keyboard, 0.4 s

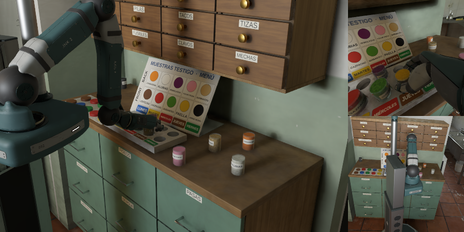R -101 592 1329, 2 64 77, 100 -1 -3, 50, tips 16 15 124, 21 80 126, 4 80 125. Base. Camera 1500, 0 38 92, 100 0 0

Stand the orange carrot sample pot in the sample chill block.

> r16 x1 thumb -1 1 0 index 0 -2 0 middle 0 -2 0
